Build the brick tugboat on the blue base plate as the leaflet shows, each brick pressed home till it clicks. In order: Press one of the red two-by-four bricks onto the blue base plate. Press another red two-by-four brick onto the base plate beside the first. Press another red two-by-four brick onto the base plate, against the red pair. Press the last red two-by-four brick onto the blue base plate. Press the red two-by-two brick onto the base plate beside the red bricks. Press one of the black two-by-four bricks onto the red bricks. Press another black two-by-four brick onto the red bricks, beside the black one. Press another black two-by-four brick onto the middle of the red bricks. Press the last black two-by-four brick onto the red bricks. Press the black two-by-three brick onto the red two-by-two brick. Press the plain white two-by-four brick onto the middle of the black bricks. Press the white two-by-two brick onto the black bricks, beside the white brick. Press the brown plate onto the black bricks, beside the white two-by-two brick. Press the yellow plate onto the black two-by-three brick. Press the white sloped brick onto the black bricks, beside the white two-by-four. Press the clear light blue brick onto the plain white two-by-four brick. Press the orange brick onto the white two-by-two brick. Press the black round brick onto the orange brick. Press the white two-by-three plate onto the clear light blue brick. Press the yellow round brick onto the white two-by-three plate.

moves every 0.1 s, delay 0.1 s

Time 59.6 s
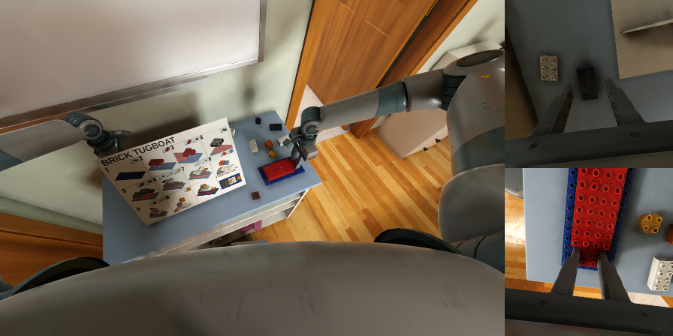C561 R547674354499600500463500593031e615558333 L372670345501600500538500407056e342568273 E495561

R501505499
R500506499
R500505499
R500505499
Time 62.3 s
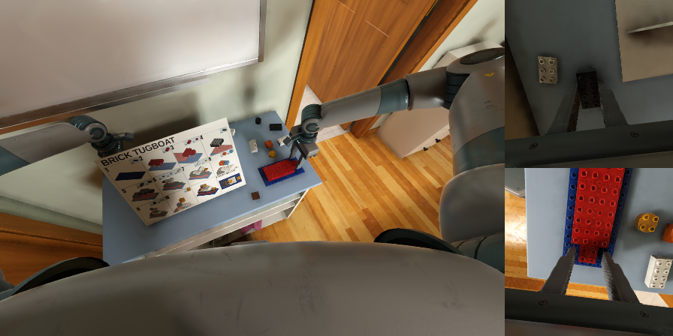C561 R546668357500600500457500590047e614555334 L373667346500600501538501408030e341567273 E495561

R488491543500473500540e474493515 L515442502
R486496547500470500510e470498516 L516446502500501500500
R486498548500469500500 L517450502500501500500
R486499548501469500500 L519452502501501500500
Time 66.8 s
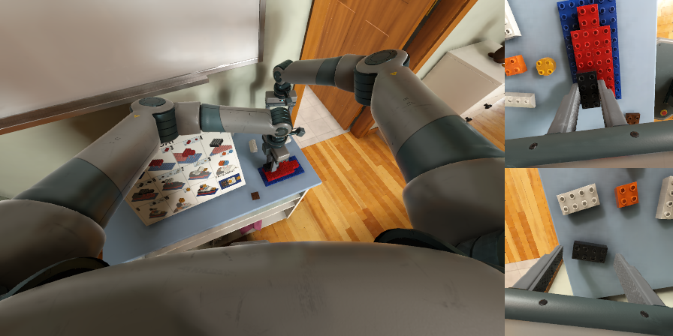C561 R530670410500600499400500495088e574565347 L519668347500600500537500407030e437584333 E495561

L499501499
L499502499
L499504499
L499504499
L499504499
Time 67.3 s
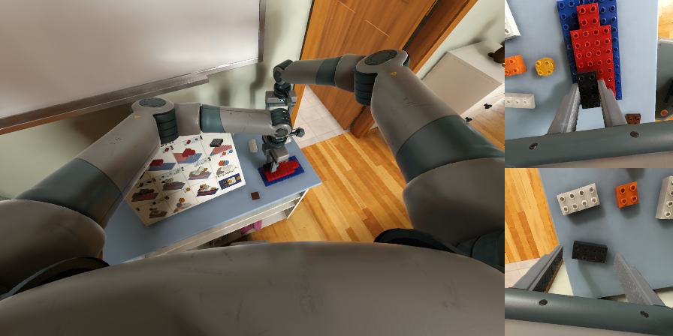C561 R530670410500600499400500495088e574565347 L519669347500600500537500407030e437585332 E495561

L499504499
L499505499
L499508499
L499512499500500499500
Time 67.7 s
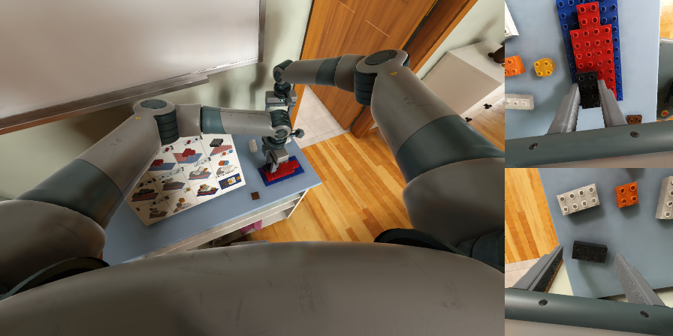C561 R530669410500600500400500495088e574565347 L519670347499600500537500407030e438586333 E495561

L499515499
L499516499
hold
hold
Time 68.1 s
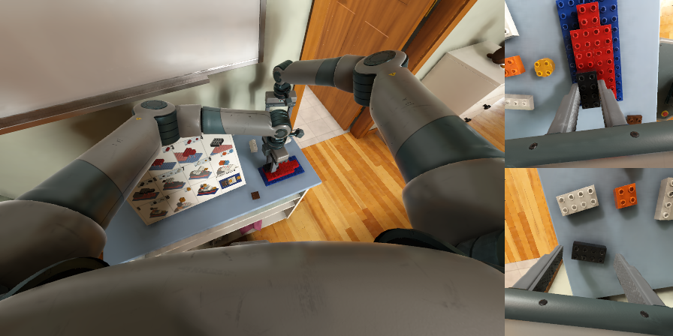C561 R530669411500600500400500495088e574566348 L520670348500600500537500407030e438586333 E495561

hold
hold
L499505498
L499495498
L499493498
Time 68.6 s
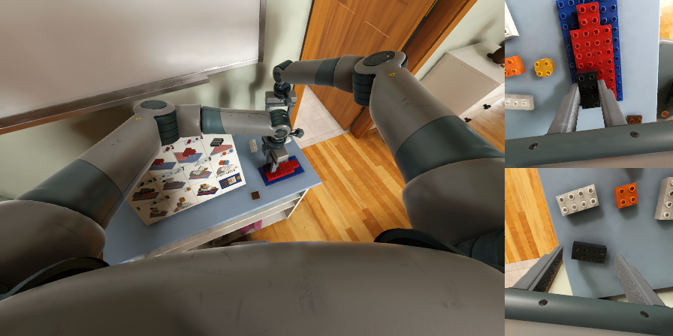C561 R530670410500600499400500495088e573565347 L519670347500600500537500407030e437586333 E495561

hold
hold
hold
hold
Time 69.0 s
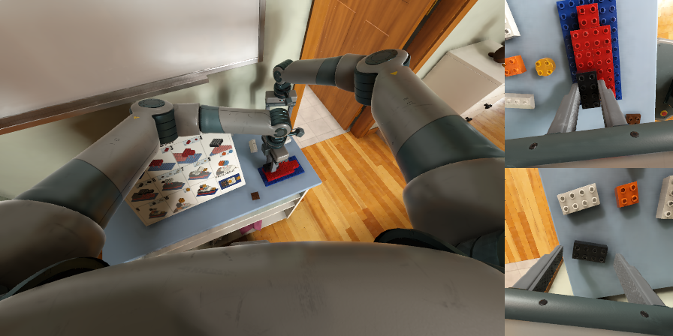C561 R530669410500600500400500495088e574565347 L519669347500600500537500407030e437585333 E495561

L499499500
hold
hold
hold
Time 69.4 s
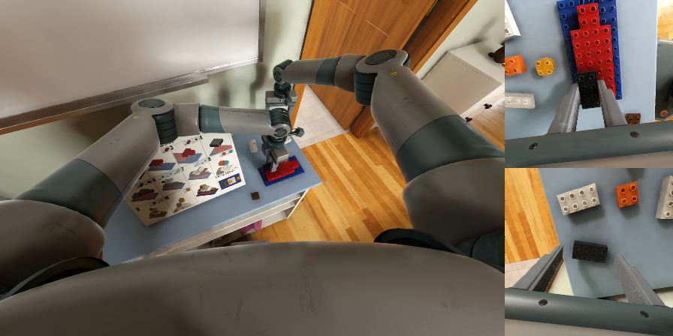C561 R530669410500600499400500495088e574565347 L519669347500600500537500407030e437585332 E495561

hold
L498499499
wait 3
L499501499
L499502499
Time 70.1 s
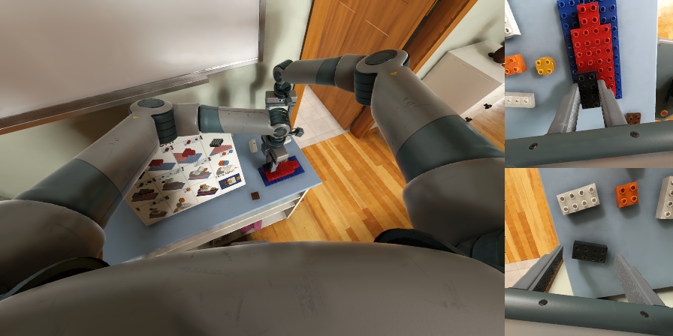C561 R530669410500600499400500495088e574565347 L519669347500600500537500407030e436585332 E495561

L499503499
L500502499
L500503498
L500503498
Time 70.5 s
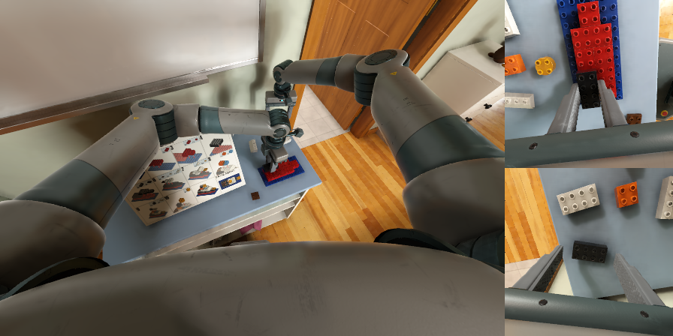C561 R530670410500600499400500495088e574565347 L519670347500600500537500407030e437586332 E495561

L499506499
L499508499
L499511499
L499515499
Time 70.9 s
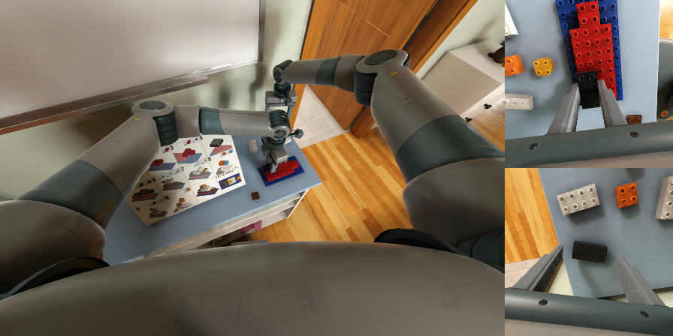C561 R530669410500600500400500495088e574565347 L519671347500600500537500407030e437587332 E495561

L499515499
hold
hold
L499506499
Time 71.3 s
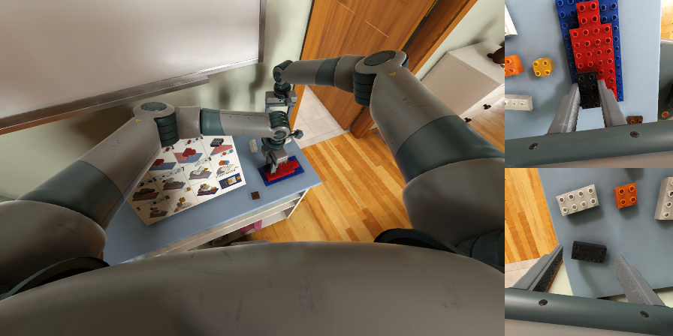C561 R530670410500600500400500495088e574565348 L519671348500600500537500407030e437587333 E495561

L499501499
L499500499
L499500499500500500515
hold
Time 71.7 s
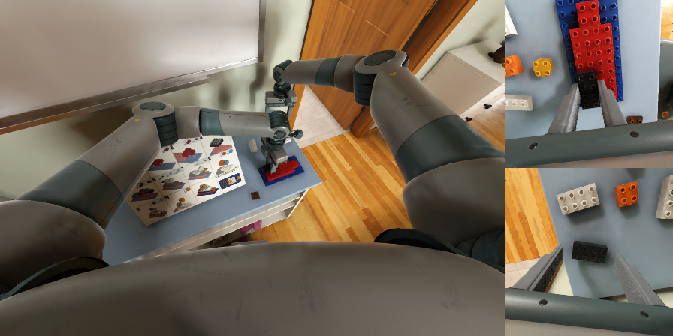C561 R530670410500600499400500495088e574565346 L519671347500600500537500407044e437587332 E495561

hold
hold
L499497499e501495502
L499488499
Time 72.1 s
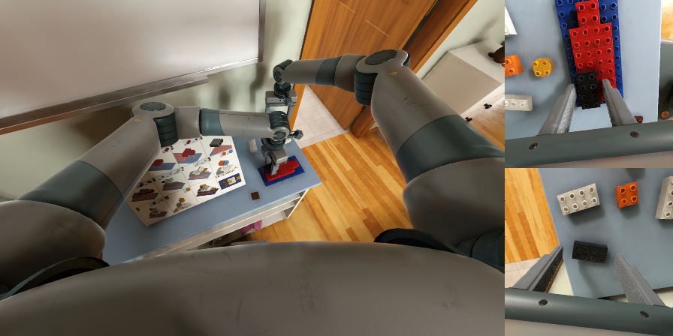C561 R530669410500600499400500495088e574565347 L519671347500600500537500407045e437587332 E495561

L498478501
L489469511501497501500
L479465525501494501540
L467467540502490502540
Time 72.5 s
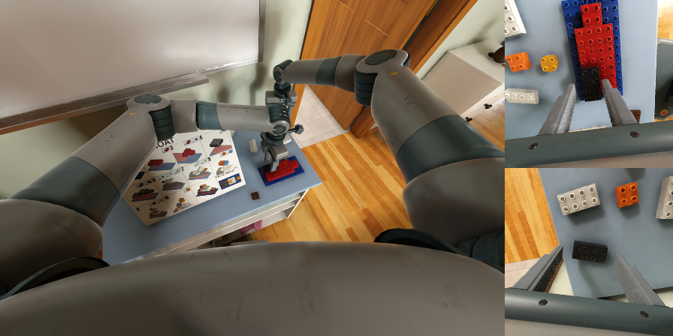C561 R530669410500600499400500495088e574565347 L515661352499600501541501409078e434581334 E495561

L460471549503487502525
L455475554504485501500
L453477555505485501500e473481502
L452481553506485500500e472483500
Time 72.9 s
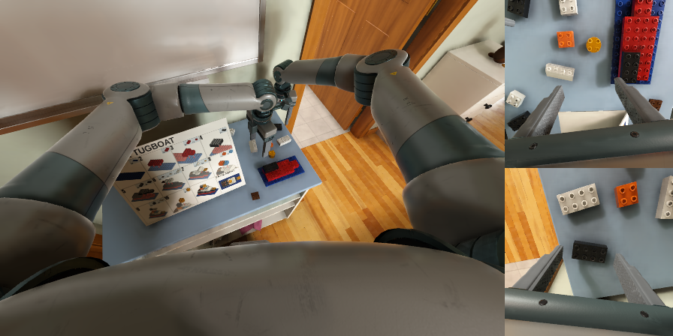C561 R530669410500600499400500495088e574565346 L500653371498600505556506417088e425574335 E495561

L452484550507485499500
L451490545508485497500
L451495541509486495500
L452502535510488493500
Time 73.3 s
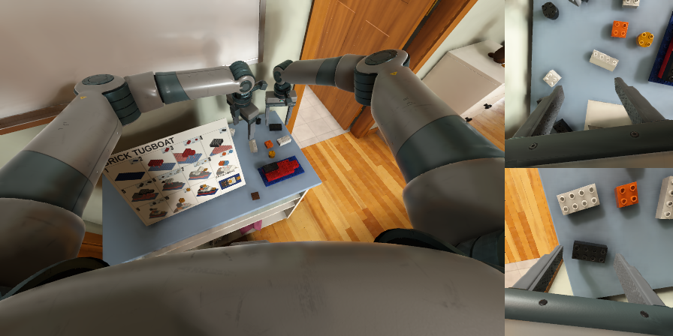C561 R530670410500600499400500495088e574565346 L485650385499599513568510428088e413571334 E495561

L454509528509490492500
L459513520508493491500
L464516514507495491500e463512482
L467518509506497491500e466514481
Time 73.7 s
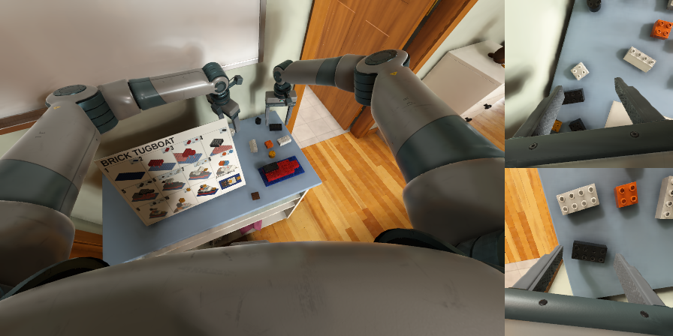C561 R530670410500600499400500495088e574565346 L471654394508597522576509436088e399574328 E495561

L468521505505498491500e467517479
L469524502504499490500e468520476
L470527501504499490500e471521476
L477526500503500491500
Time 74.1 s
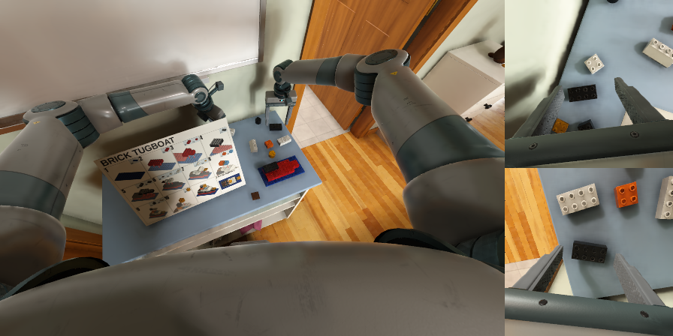C561 R530669410500600499400500495088e574565346 L460662396518594527578503438088e387580320 E495561

L484523499502500494500
L492514499
L497506499501500499500
L500501499
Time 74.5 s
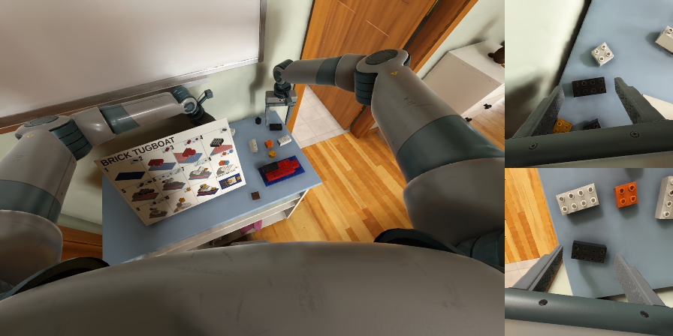C561 R530669410500600499400500495088e575565347 L456668396523593529578500438088e383584316 E495561

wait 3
L500499499
L501499499
hold
hold
L501506500
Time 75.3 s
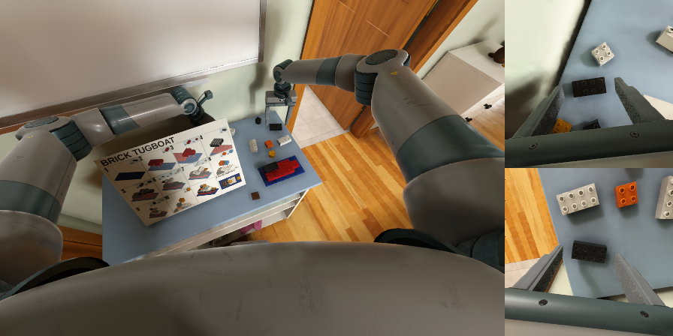C561 R530669410500600499400500495088e574565347 L456668396523593529578500438088e383584316 E495561

L501512501
L501517500
L501517500
L500515499500499500500
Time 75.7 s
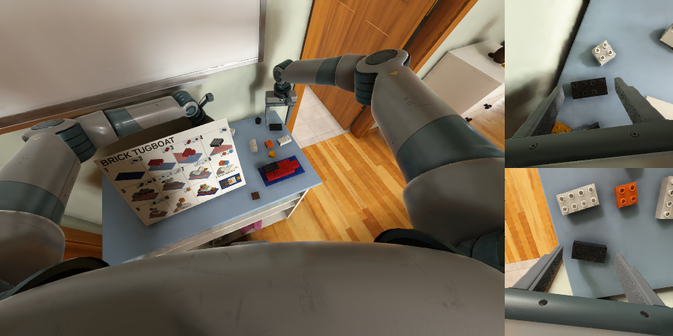C561 R530669410500600499400500495088e574565347 L456673396523593529578500438088e385587316 E495561

L500511499
L500506499
hold
hold
